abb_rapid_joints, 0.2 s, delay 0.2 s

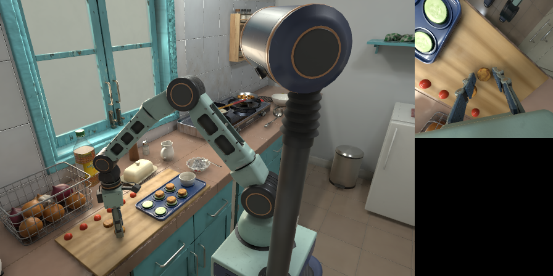R joints -11 35 13 102 -11 44 -23, 493 181 39, 0 -1 -100, -80 60 0, 49. Torso joints 319. Base. Camera -209 618 750, 52 -74 -42, -82 -58 0
MoveAbsJ [-11.2,35.4,13.4,101.9,-11.4,44.3,-22.7], vmax, fine, tool0;
g_MoveTo 48.7;
Set_torso [318.7];
Set_base [0.0,0.0,0.0];

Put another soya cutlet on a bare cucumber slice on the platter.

g_MoveTo 37.7;
Set_base [0.0,-0.1,0.0];
